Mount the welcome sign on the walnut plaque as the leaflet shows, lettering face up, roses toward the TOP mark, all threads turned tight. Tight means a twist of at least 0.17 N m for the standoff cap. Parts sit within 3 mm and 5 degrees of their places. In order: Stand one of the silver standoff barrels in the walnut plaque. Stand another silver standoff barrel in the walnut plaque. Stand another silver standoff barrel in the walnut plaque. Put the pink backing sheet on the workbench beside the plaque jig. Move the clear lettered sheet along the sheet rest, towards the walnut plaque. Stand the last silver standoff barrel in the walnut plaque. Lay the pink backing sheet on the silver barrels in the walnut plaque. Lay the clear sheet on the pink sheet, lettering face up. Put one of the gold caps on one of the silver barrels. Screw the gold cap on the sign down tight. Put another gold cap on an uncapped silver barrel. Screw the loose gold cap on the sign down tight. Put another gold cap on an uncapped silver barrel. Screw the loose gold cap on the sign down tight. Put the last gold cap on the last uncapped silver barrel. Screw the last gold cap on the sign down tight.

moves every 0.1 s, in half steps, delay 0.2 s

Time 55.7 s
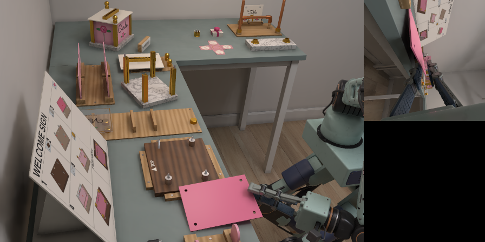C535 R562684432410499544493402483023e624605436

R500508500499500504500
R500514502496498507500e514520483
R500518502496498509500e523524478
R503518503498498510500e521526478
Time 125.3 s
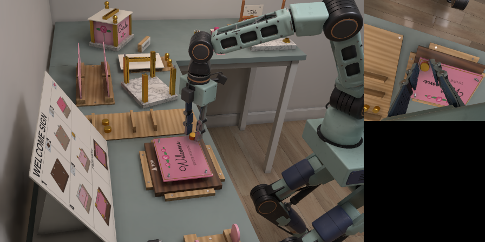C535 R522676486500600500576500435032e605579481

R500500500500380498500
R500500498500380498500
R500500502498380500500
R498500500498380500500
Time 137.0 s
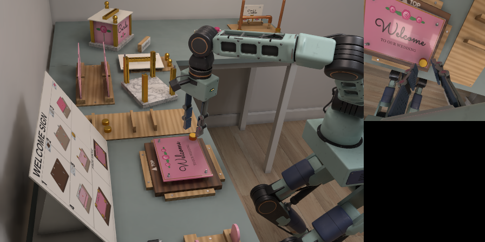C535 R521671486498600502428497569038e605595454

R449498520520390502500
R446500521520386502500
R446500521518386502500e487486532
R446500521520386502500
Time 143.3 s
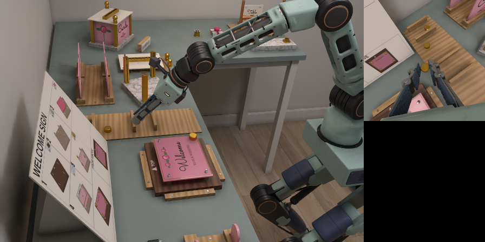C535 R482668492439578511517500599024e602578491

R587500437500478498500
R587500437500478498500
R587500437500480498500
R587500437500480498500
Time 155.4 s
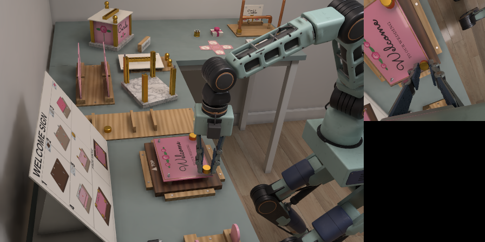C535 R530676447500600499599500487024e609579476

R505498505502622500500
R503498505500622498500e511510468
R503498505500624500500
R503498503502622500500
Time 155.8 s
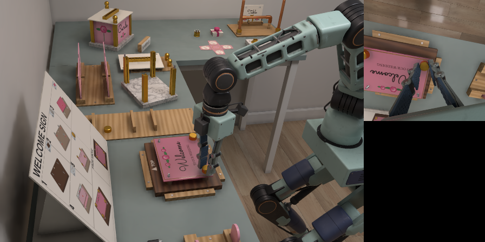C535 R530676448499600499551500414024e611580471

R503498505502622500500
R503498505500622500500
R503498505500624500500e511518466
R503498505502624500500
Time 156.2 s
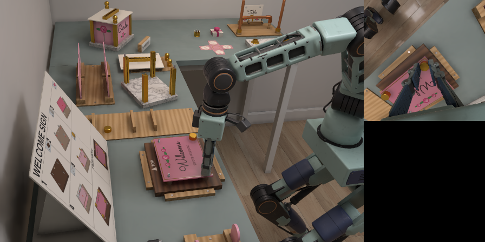C535 R530676447500600500476499403023e613582465

R503498505502622500500
R503496505502622500500
R503496505502622500500e512526464
R503496505502622500500
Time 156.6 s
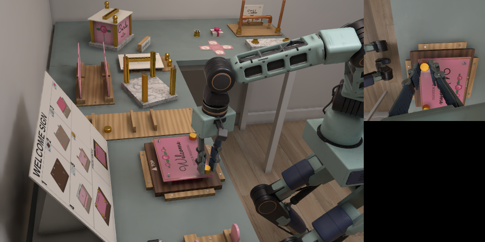C535 R530676447500600499405500470023e615586458

R505496505502590500500
R505496505502546500500
hold
hold
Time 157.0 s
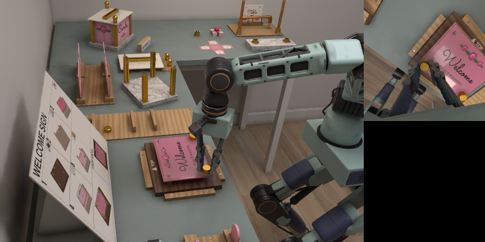C535 R530676447500600499409500540023e617591452

R505496505502500498510
R505496505502500498508
hold
hold
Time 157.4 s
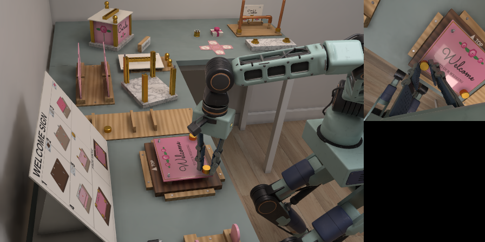C535 R530676448500600500409500542025e617591451

hold
R498500500500470500500
R498500500498422500500
R500500500498388500500e494476529
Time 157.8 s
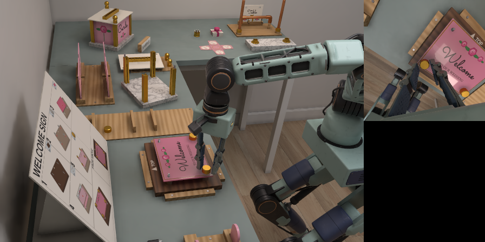C535 R530675448500600501409500540031e617591451

R500500500500380498500
R500500498500382498500
R500500500500380500500
R500500500500380500500e493482531
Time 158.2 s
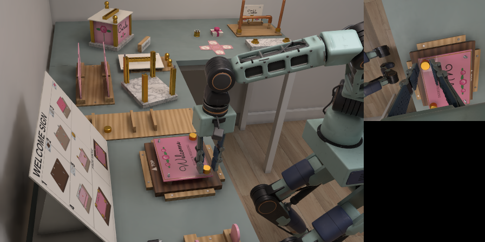C535 R530676448500600500408500462031e616587457

R500500500500380498500
R500500500500380498500
R500498502500380498500e490488527
R500500500500380498500
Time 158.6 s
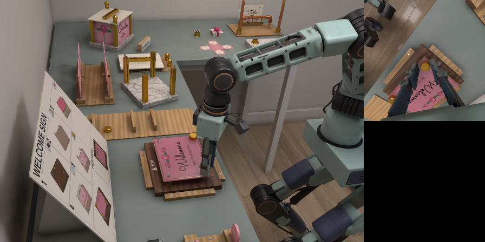C535 R530676448500600500473500404031e614583464

R500502500500380498500
R500500500498380498500
R500500500498380498500e491494523
R500500500500380500500
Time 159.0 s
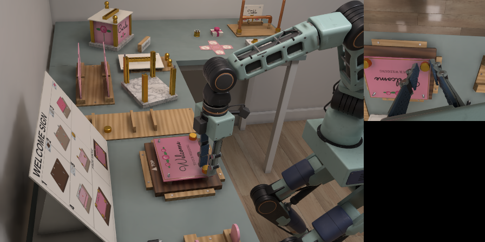C535 R530676448500600500549500413031e611580470

R500500500500380500500
R500500500500382498500
R500500500500380498500
R500500500500380498500
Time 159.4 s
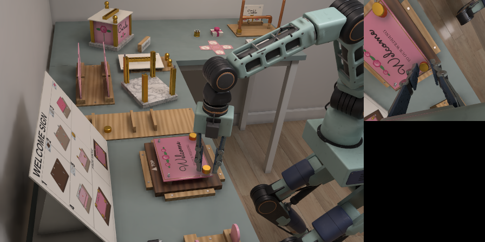C535 R530675448500600500600500495031e609579475

R500500500500382500500e492496517
R500500500498380500500
R500500500500380498500
R500500500500382498500
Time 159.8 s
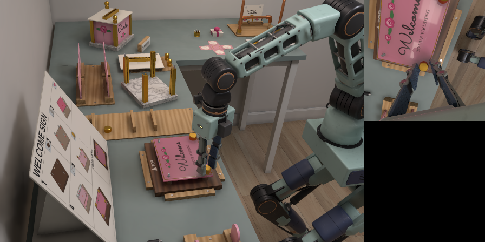C535 R530675448500600500566500575031e607578480

R500502498500380498481e492500517
R500500502498412500500
R500500500500460500500
hold
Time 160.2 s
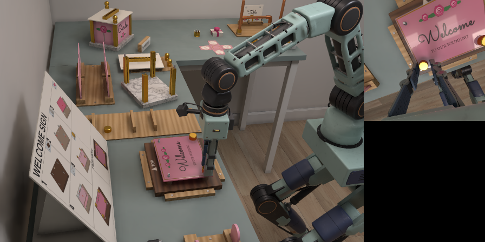C535 R530675448500600500493500600030e605578484

hold
R500500502500532500500
R500500502500580500500
R499500504500612500500
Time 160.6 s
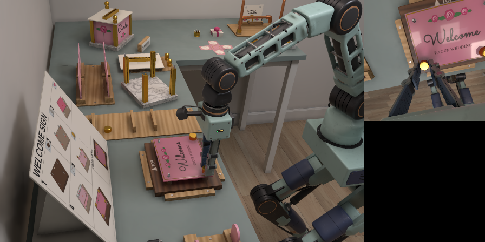C535 R530675448500600500475500597024e604578485

R499500504500622502500
R501500504502624502500e514500474
R501498504502622500500
R501498506502622500500
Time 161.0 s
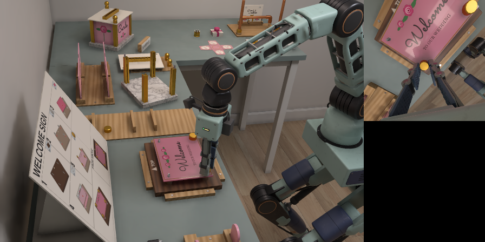C535 R530676447500600499555500584024e606578482

R501498506500622500500
R503498507502624500500e514504474
R503498507502624500500
R503498507502624500500
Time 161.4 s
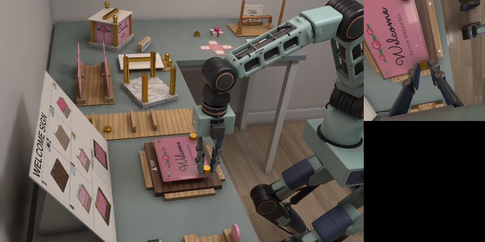C535 R530676447500600499600500509024e608578478

R505498507502622500500
R505498507502622500500e515508470
R505498507502624500500
R505498505502622498500
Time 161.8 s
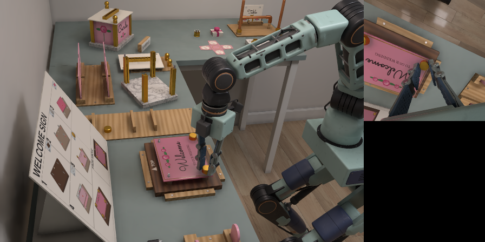C535 R530676447499600499569500428024e610579473

R507498506502622498500
R507496506500622500500
R507496504500624500500e513516466
R505496503500624498500e512520462
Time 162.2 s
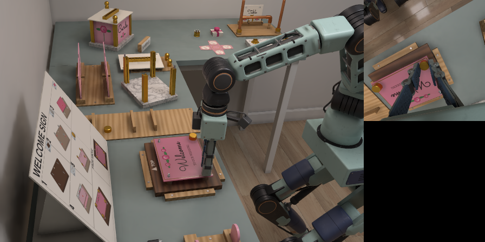C535 R529676448499600499487499401024e612582467

R505496503502624498500
R506496501502622500500
R506496501502620500500
R506496501500622500500e510524463
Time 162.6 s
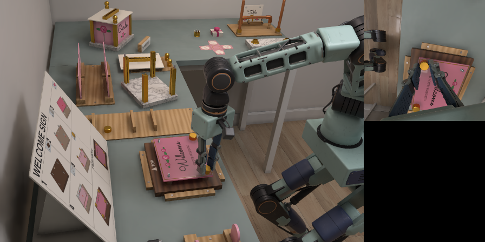C535 R530676448500600500414500449024e615585460

R506496501500622502500
R504496501500590500500
R504496501502544500500
hold
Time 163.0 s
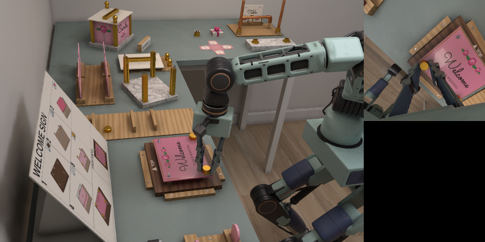C535 R530676448500600500406500533024e617590452

hold
R504496501500502500510
R504496501500502500508
R502496500
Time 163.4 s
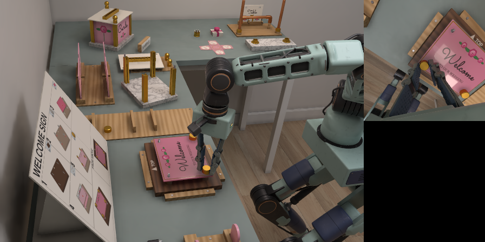C535 R530676448500600500409500542024e617591451

hold
hold
R500500500500468500500
R500500500500420498500
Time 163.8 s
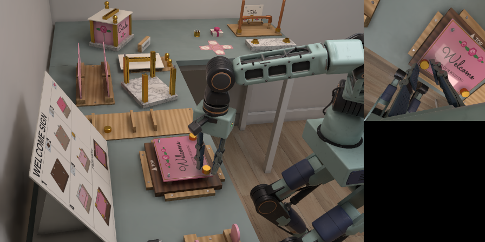C535 R530675448500600500410500543032e617591451

R500500502500390498500e492480529
R500500500500382498500
R500500498500380498500
R498498500498380500500
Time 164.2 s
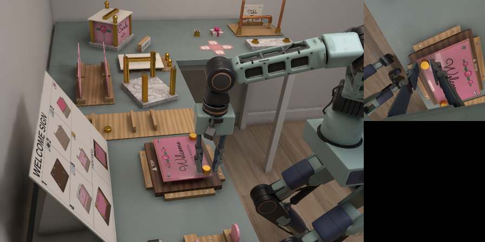C535 R530676448500600500401500484032e616588455

R500500500498380498500e491482531
R500500500500380498500
R500500500500378498500
R500500502500378498500
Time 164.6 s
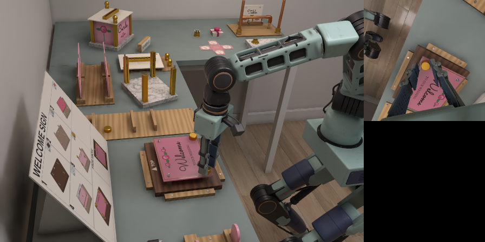C535 R530676448500600500451500413032e614584462

R500500500500382500500e493490525
R500500498498382500500
R500500500500380498500
R500500502500380498500
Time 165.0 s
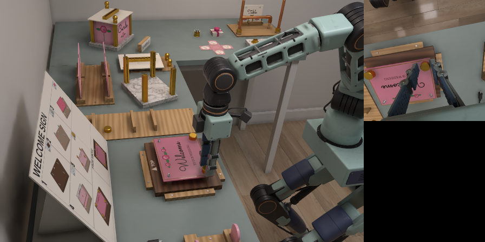C535 R530676448500600500538500408032e612581468

R500500500500380498500e491494521
R500500500500380498500
R500500500500382498500
R500500500498382500500
